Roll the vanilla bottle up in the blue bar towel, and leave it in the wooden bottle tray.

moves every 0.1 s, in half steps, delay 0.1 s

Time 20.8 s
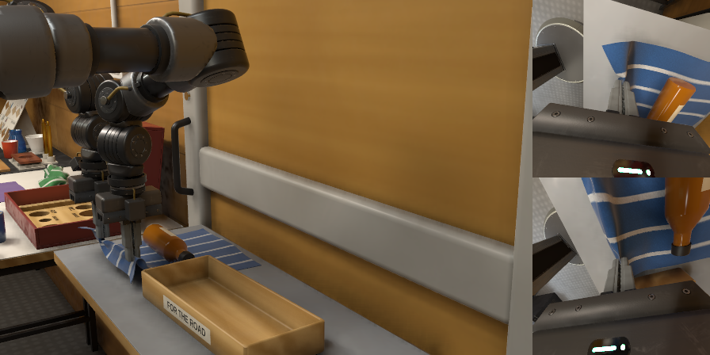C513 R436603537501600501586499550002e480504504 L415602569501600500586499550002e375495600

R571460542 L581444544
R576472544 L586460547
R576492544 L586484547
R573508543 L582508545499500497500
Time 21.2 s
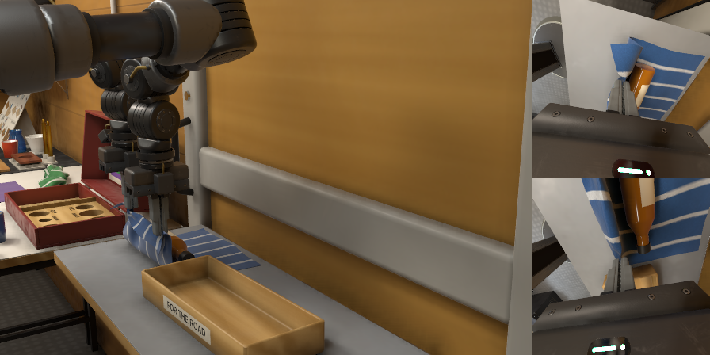C513 R449593544500600500586500550002e482497500 L429589577500600499587500550002e379488595

R567526540e493512510 L576534544
R558540536 L569552541
R539554521 L545568527e537580460
R514560507 L520574510e520582478
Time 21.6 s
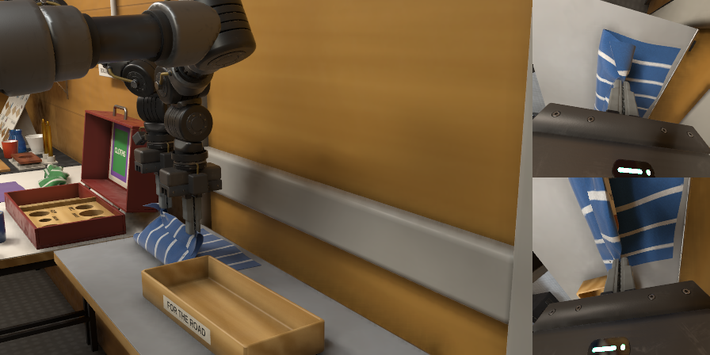C513 R463596552500600500586500550002e482500501 L445592586501600498586500550002e389496585

R478544489 L483556489e490552515
R451522473 L454526475e471510546
R437506464 L436506466
R435502461 L434502463
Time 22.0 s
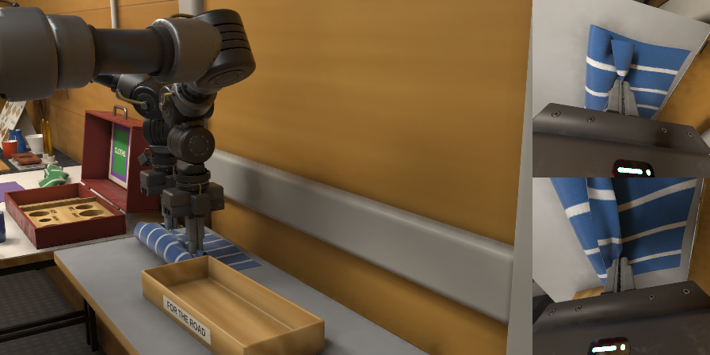C513 R463606552500600501586499550002e481506502 L446604586501600499586499550002e389507586

R436502462 L434502463
R438502463 L437502464501500503500
R443502467e492502512 L443502467
R450500471 L449502472
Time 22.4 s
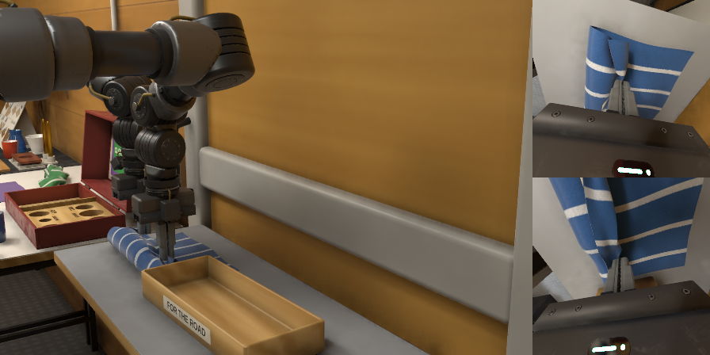C513 R451606545501600501587499550002e482508502 L434604580502600499586499550002e381504596

R470500483 L466502483
R487500494
hold
hold
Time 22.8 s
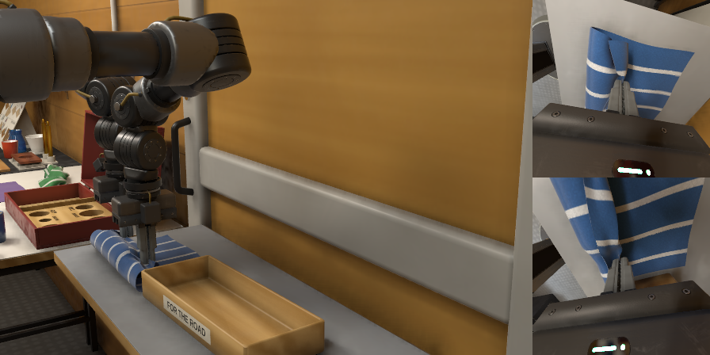C513 R443606541501600501587499550002e480508503 L426604575501600500586499550002e378504599

hold
R502500501498500499522 L500500500500500500522
R511500505 L509500504
R522498511500500500540 L521500512500500500540
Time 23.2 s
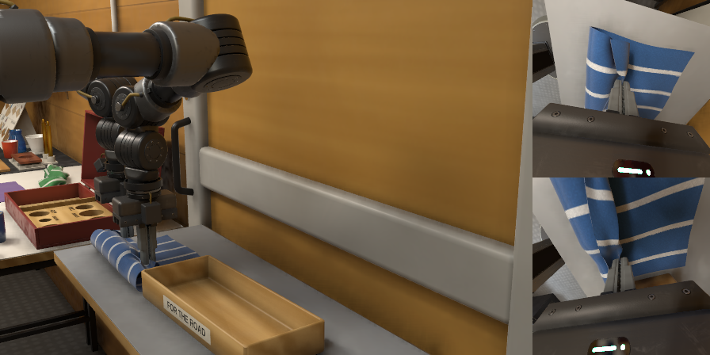C513 R443606541500600500587500550002e480508503 L426604575501600500586499550002e378504598

R527498513500500500540 L526498515502500501540
R526492515 L526492515
R514470512 L514466512
R496448512 L499442515
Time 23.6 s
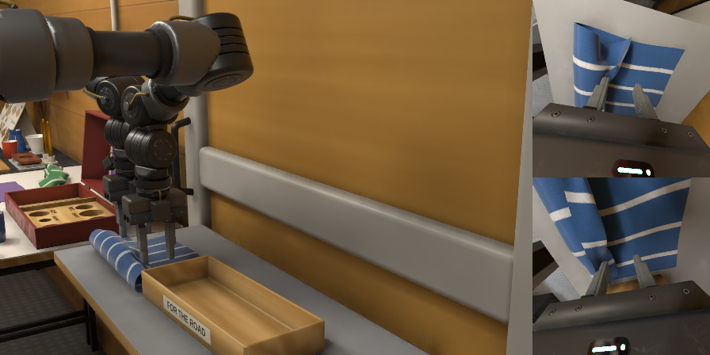C513 R448606543500600500586500550046e481507502 L430604578500600500586500550047e380504596

R463446526 L470438539
R434462543e453476550 L443454566
R413478558500500500500e434486566 L429466585
R411488563e427494567 L427474589
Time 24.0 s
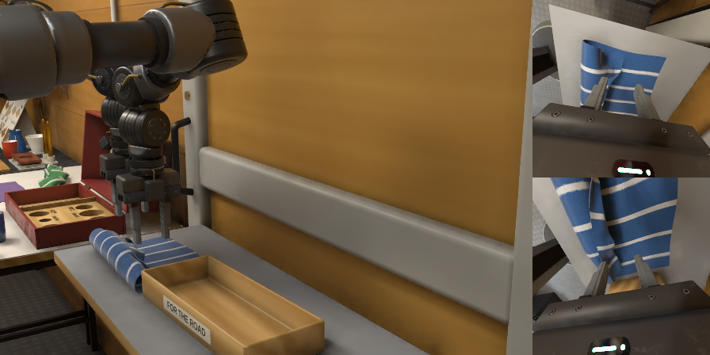C513 R442596548500600500586500550046e477501507 L426593585501600501586499550046e373495602

R424492550 L439480575
R447494534 L456482552
R472496515 L479488525
L495496506
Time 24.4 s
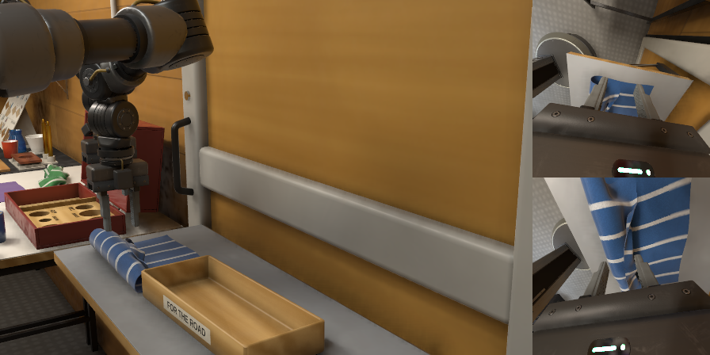C513 R427594558501600500586499550046e464500518 L414589600501600500586499550046e359491611

hold
hold
hold
hold
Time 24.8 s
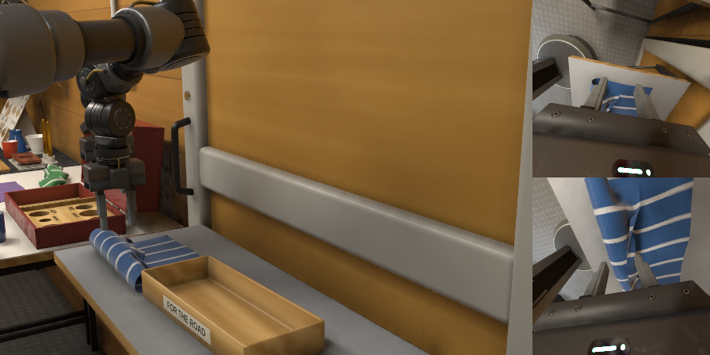C513 R425594559500600500587500550046e463500519 L412588601501600500587499550046e358490611

hold
L500500500
hold
hold
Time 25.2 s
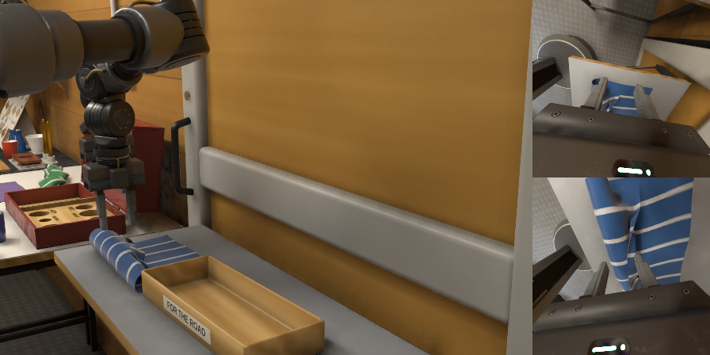C513 R425594559500600500586499550046e463500519 L412588602501600500586499550046e358491611

hold
R479502488500500500482
R461504476500500500463
R448506470e480496513
R449510472500500500471e474488516
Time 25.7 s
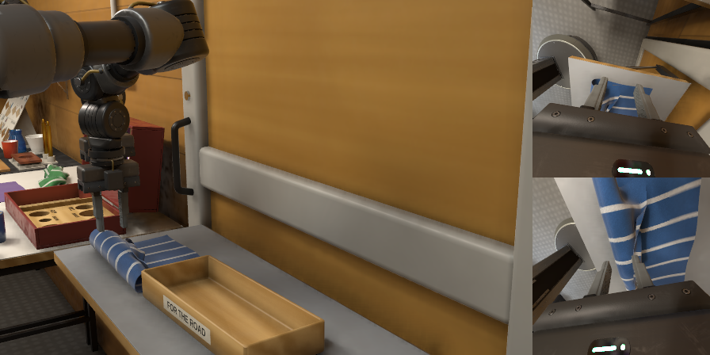C513 R421595557500600500586500550029e462501519 L412588602501600500586499550046e358491611

R461528479e479504514
R476548486e483530512
R494566495e491550509
R505572503e494554504
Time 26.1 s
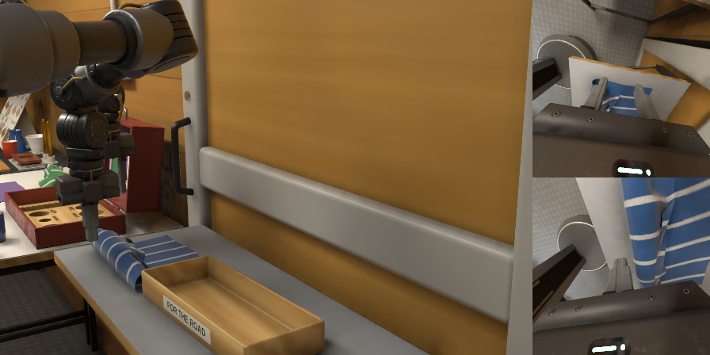C513 R413600553501600500586499550000e457502522 L412588602501600500586499550046e358490611

R516556508
R522524511
R525496512
R526478515
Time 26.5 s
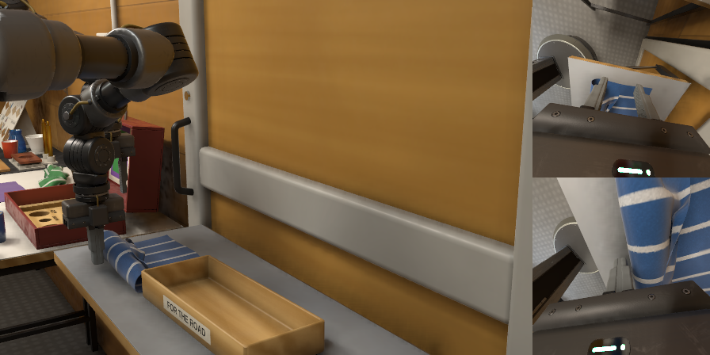C513 R416611554500600500587500550000e457510522 L412588602501600500586499550046e358490611

R530470517
R533468519
R539470521
R543474526
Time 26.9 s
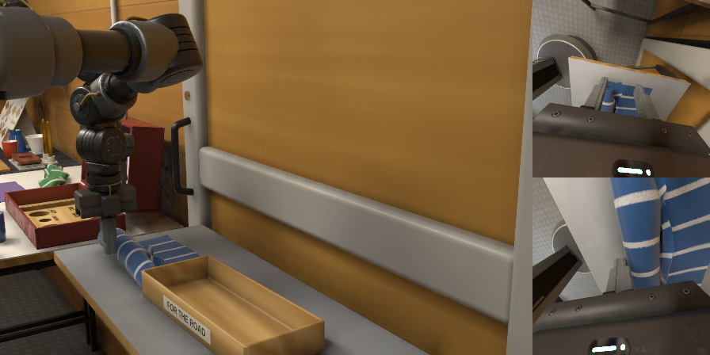C513 R422606557500600500586500550000e460506521 L412588602501600500586499550046e358490611

R547480528
R552484530
R555490529e504486496
R554496531e503488499
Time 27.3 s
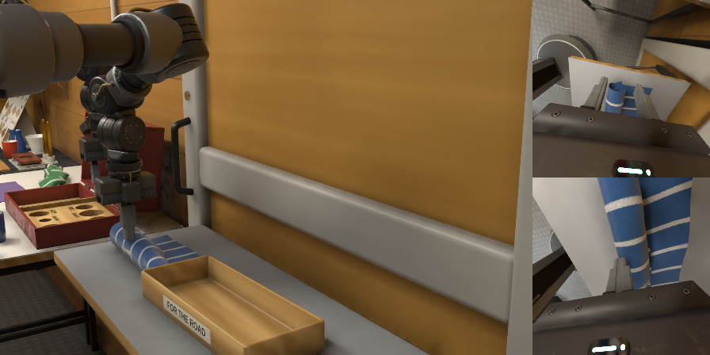C513 R431601563500600500587500550000e462503519 L412588602501600500586499550046e358490611

R554500531
R552502530
R544506524
R535502520
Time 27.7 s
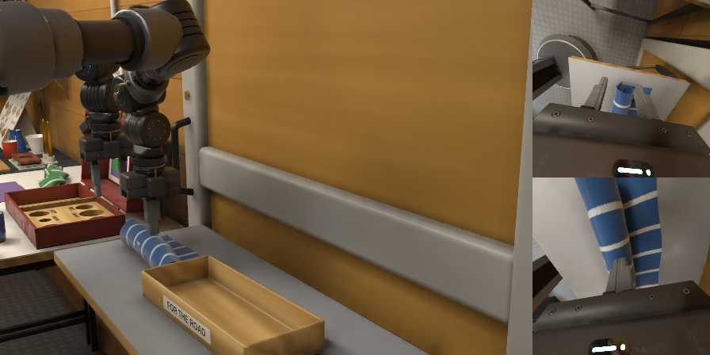C513 R442601569500600500586500550000e462502519 L412588602501600500586499550046e358490611

R518486509
R500468500
R486462493
R481470488
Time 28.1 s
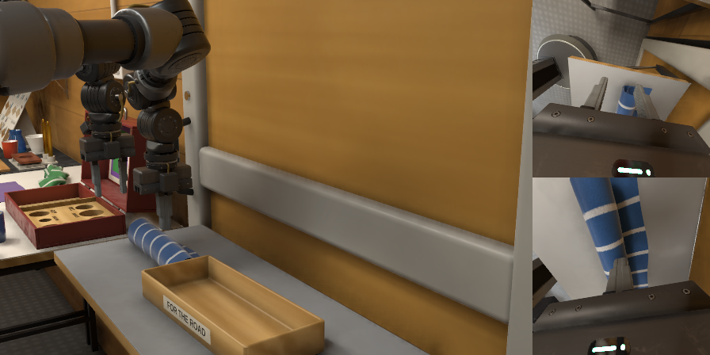C513 R446598572500600500586500550000e462500519 L412588602501600500586499550046e358490611

R485482490
hold
hold
hold
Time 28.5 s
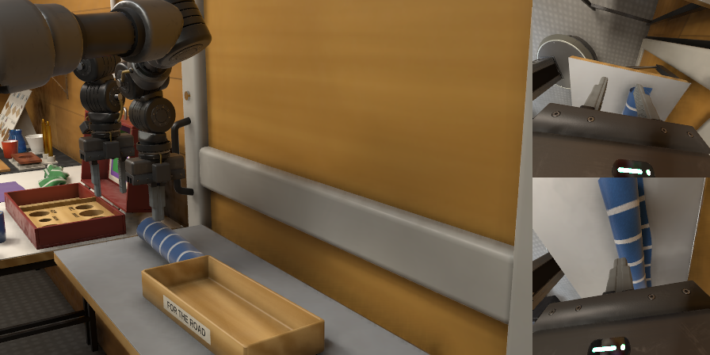C513 R444594570500600500586499550000e463497518 L412588602501600500586499550046e358490611

hold
hold
hold
R476506486
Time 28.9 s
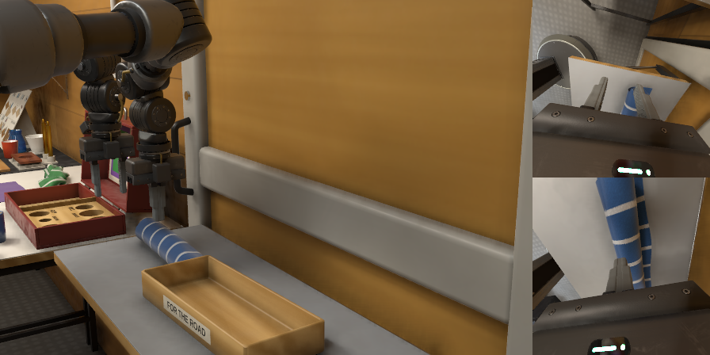C513 R444594570500600500586500550000e463497518 L412588602501600500586499550046e358490611

R455518473
R460544478
R485562490e494540508
R511554505e492532507
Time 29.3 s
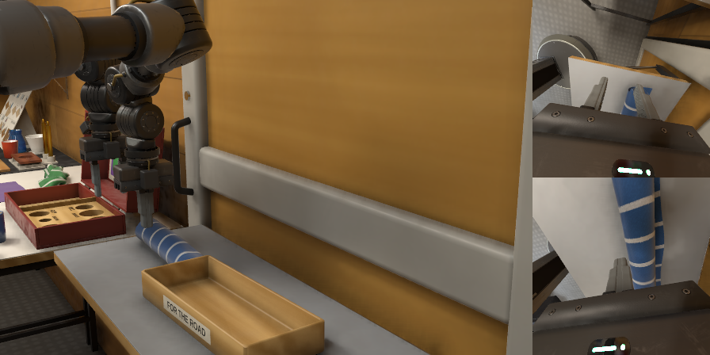C513 R437598566500600500586499550000e463500519 L412588602501600500586499550046e358490611

R526528515
R536498522
R542480523
R548476526
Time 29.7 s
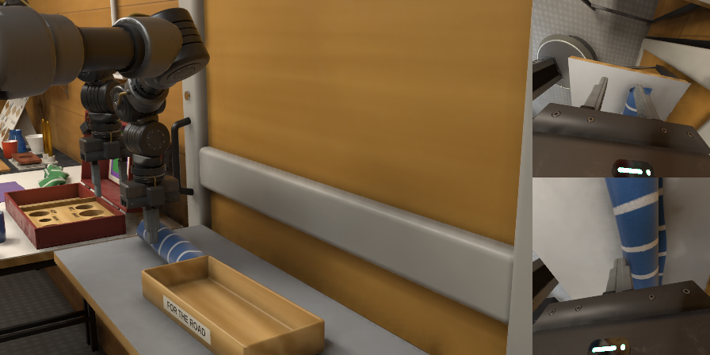C513 R441605569500600500586500550000e462505520 L412588602501600500586499550046e358490611

R551482528
R552490530
R556496532
R554500531
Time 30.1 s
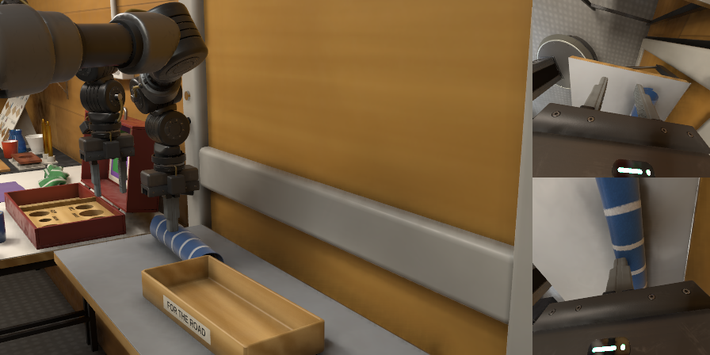C513 R452601575500600500586500550000e461503520 L412588602501600500586499550046e358490611

R550500529
R545502527
R536502522
R521488512
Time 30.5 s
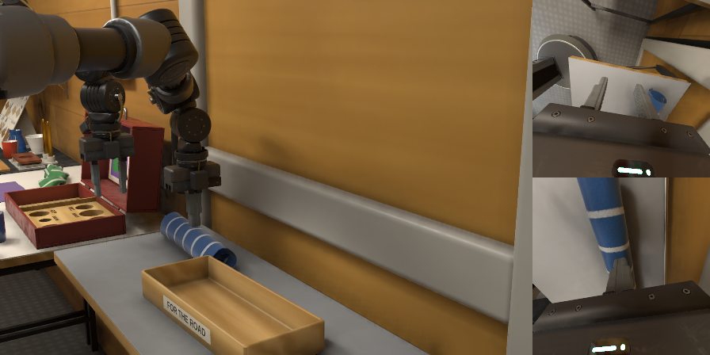C513 R462600581500600500586500550000e456506523 L412588602501600500586499550046e358490611

R504472502500500500522
R497472496
R496484496501500498540
R495492497500500500527
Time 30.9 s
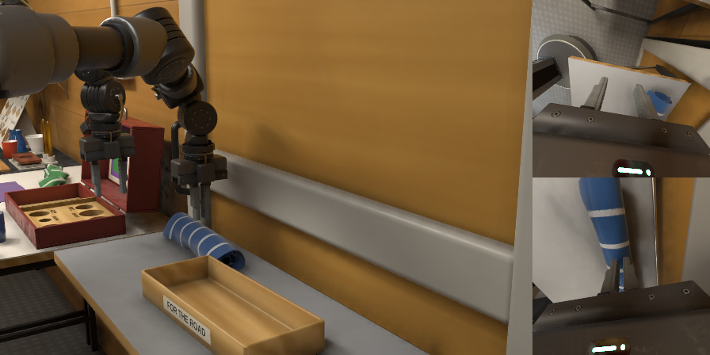C513 R464597582500600500586500550016e455504524 L412588602501600500586499550046e358490611

R495492497500500500534
R495492497
R493492496500500500529
R493492496
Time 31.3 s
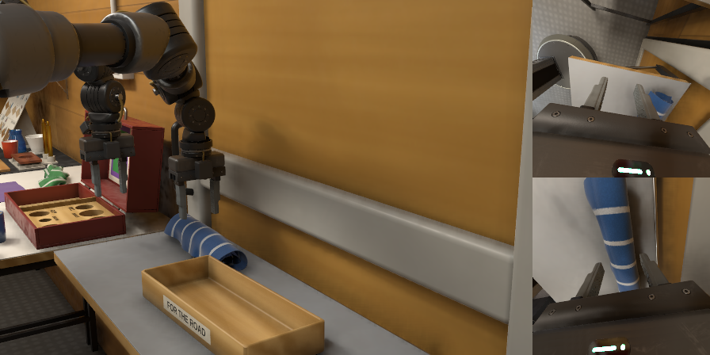C513 R463595581500600500586499550064e456503523 L412588602501600500586499550046e358490611

R494494495
R497496496
hold
hold
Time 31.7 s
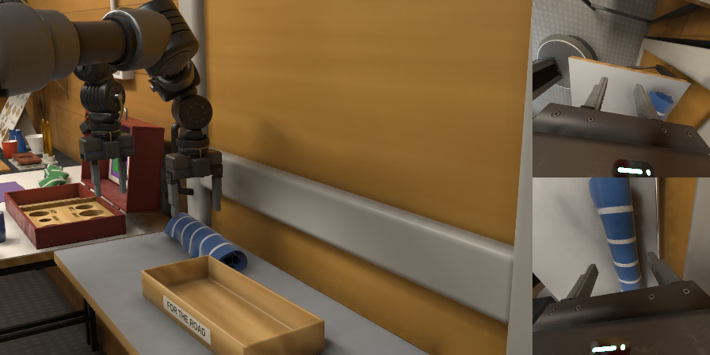C513 R462594581500600500586500550086e457501523 L412588602501600500586499550046e358490611

hold
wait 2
R499502497
hold
hold
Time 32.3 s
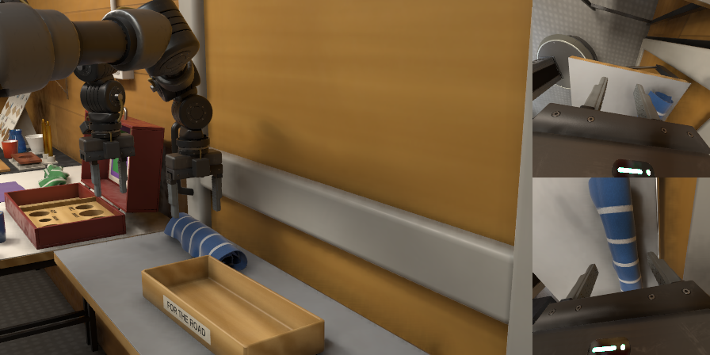C513 R462594580500600500586500550086e457501522 L412588602501600500586499550046e358490611

hold
R504518502
R505540503
R505556503
R503558504
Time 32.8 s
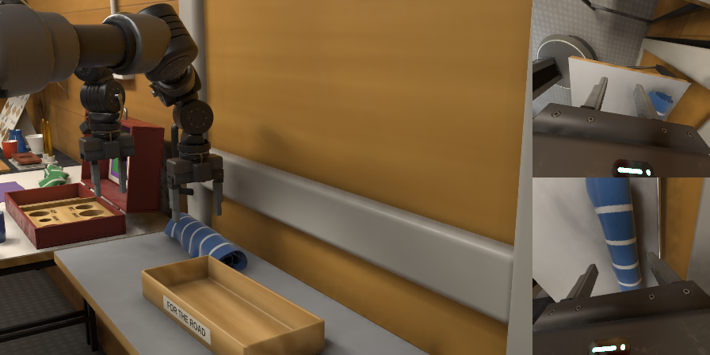C513 R463598581500600500586500550086e456505523 L412588602501600500586499550046e358491611

R499554502
R498546499
R500526500
hold
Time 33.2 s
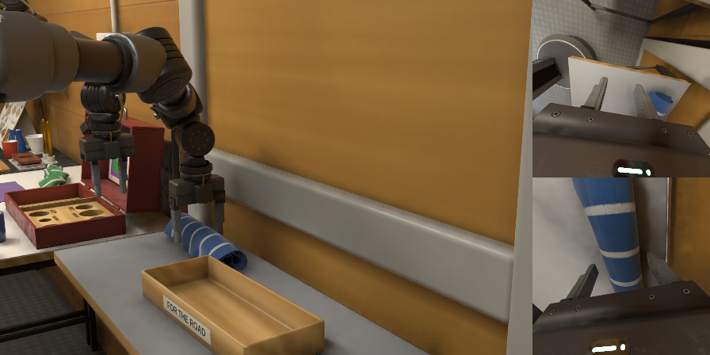C513 R463609581500600500586500550086e453514524 L412588602501600500586499550046e358490611

hold
R500500500500500500460
R500500500500500500460
R500500500500500500460
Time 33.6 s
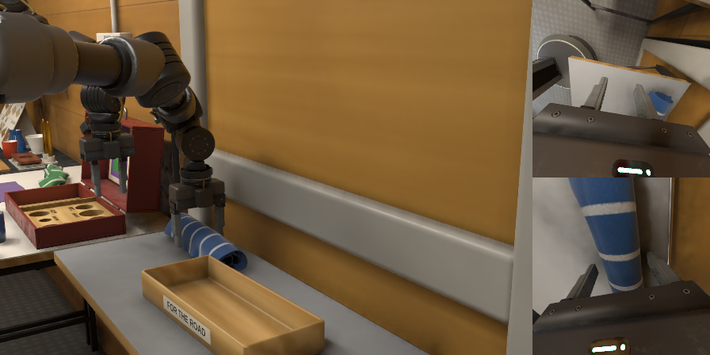C513 R463610581500600500586500550086e453515525 L412588602501600500586499550046e358490611

R500500500500500500460
R500500500500500500490
R498500499500500500490
R498500499500500500490
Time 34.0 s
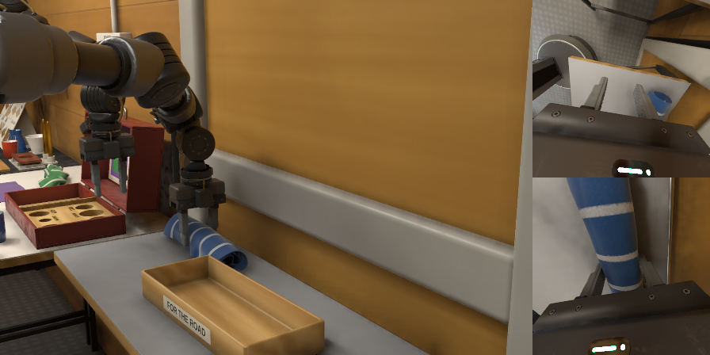C513 R463610581500600500586500550054e452515525 L412588602501600500586499550046e358490611

hold
hold
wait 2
R497472496
R492444494
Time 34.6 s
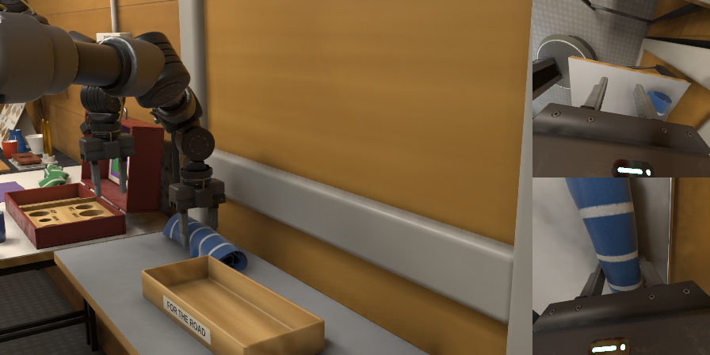C513 R463610581500600500586500550054e453515525 L412588602501600500586499550046e358490611

R493412488
R494400472
R505418445
R517452417500498500500
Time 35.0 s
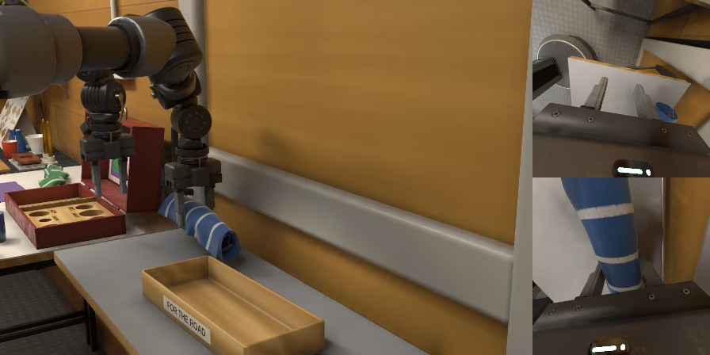C513 R462596578500600500586500550054e460503521 L412588602501600500586499550046e358490611

R526480397
R531492393499498502500e581480417
R528498393499498502500e573484416
R528496393500496500500e565484414
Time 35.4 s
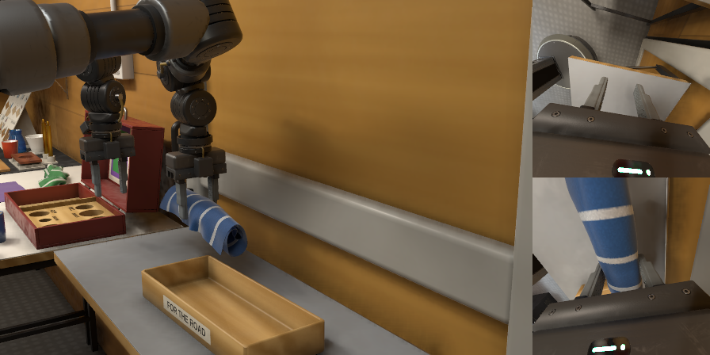C513 R465590562501600501586499551054e478495505 L412588602501600500586499550046e358491611

R525494394e560490411
R526496393498498499500e553492410
R528496393497498501500e547492409
R530498394e542492407
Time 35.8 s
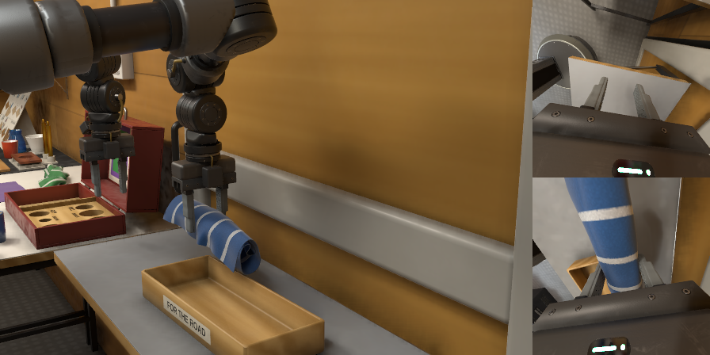C513 R472590538501600501585499553054e491493486 L412588602501600500586499550046e358490611

R530496394500498500500e537494402
R527496395500496500500e530496403
R527502395e525496401
R526508399
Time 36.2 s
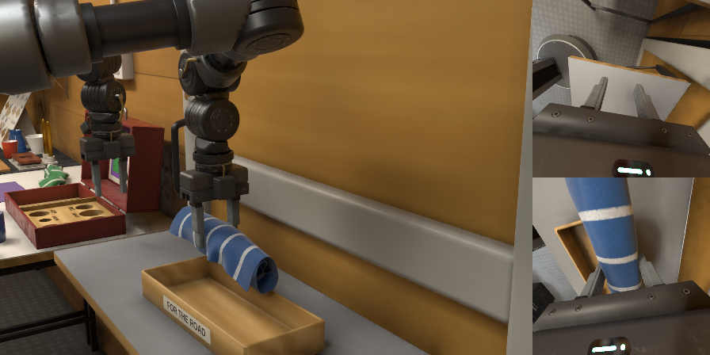C513 R478590516500600501584499555054e499492466 L412588602501600500586499550046e358490611

R520514414
R516516436
R508510466
hold
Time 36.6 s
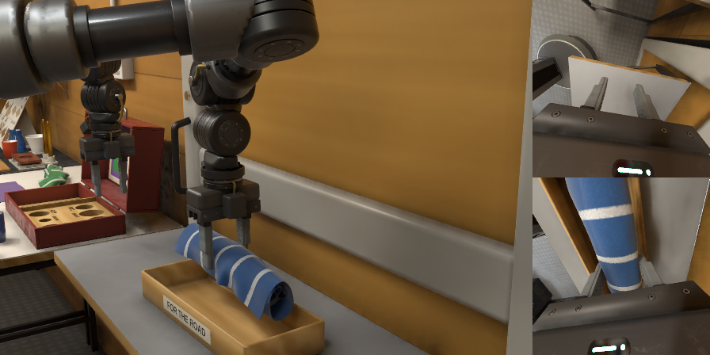C513 R483593499500600501584500555054e502494449 L412588601501600500586499550046e358491611

hold
L497500501
hold
hold
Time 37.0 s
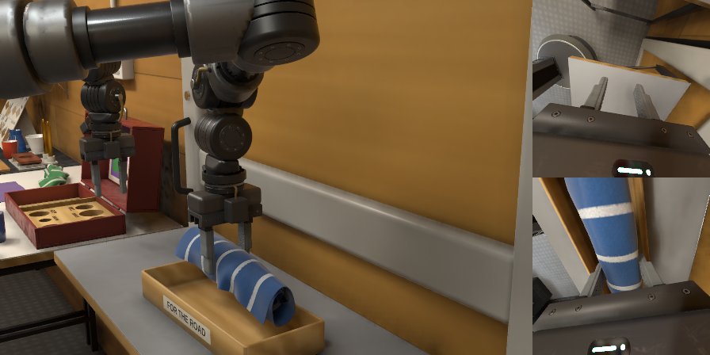C513 R483593497500600500584500555054e502495447 L412588602501600500586499550046e358491611

R500496500
hold
hold
hold
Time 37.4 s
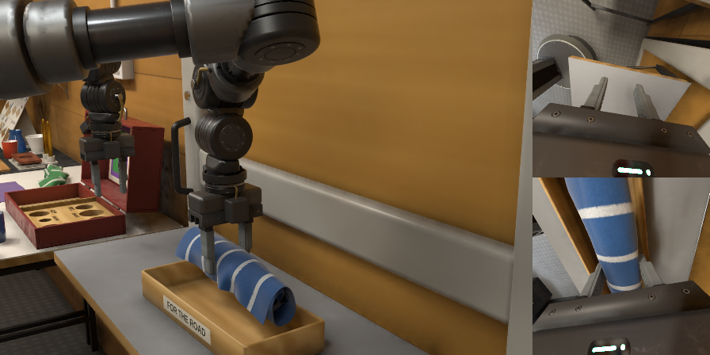C513 R483593497500600501584500555054e502495447 L412588602501600500586499550046e358491611

hold
R496516498500498500500
R495536497
R492544494
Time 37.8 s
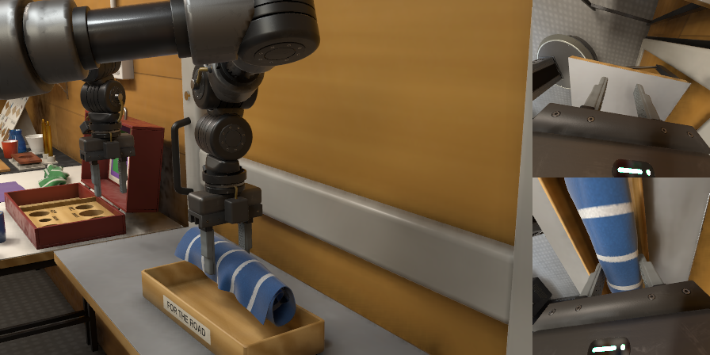C513 R483594497500600501583500555054e502495448 L412588602501600500586499550046e358491611

R489540495
R485534490
R481528488
R481526488e500516504
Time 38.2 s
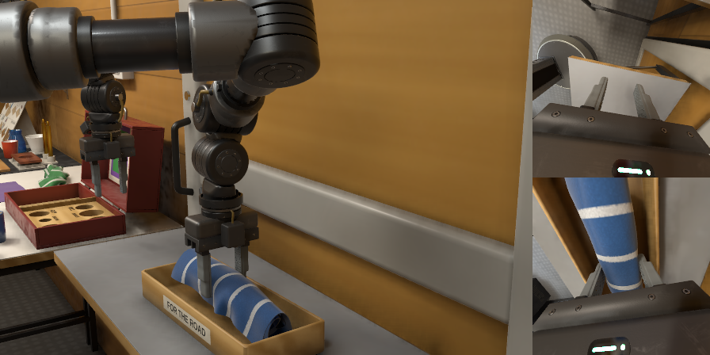C513 R482603496500600500583500556054e503502449 L412588602501600500586499550046e358491611

R483524489e500512509
R488514492
hold
hold
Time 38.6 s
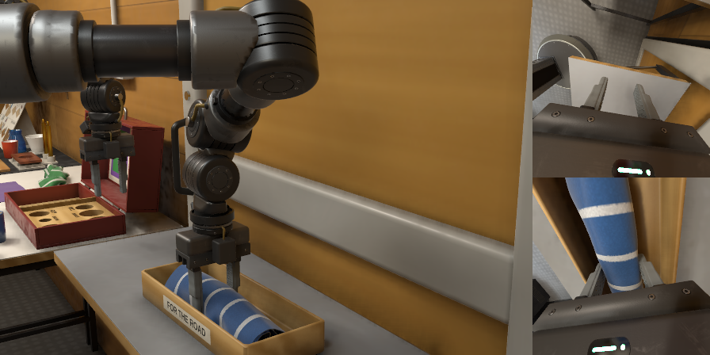C513 R478609494500600500583500556054e503505450 L412588602501600500586499550046e358490611

hold
hold
R500502500500500500514
hold
hold
